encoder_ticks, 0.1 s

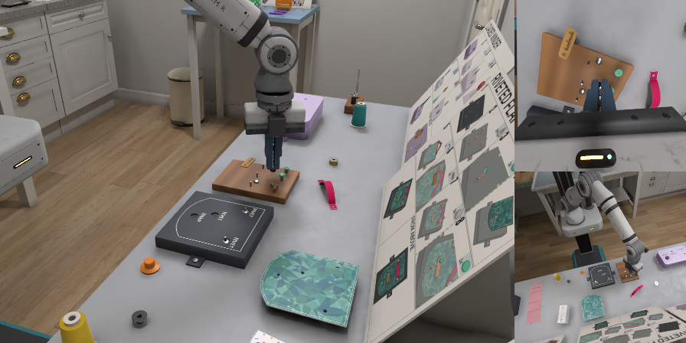R joints -25 50 80 1 50 91, 643 269 47, 1 1 -100, 92 40 1, 3. Torso joints 537. Camera 845 -495 472, -25 83 -49, 95 30 2
1768,2613,2956,2054,2614,3080,3,537

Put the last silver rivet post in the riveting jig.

1800,2568,3034,2055,2582,3060,0,537
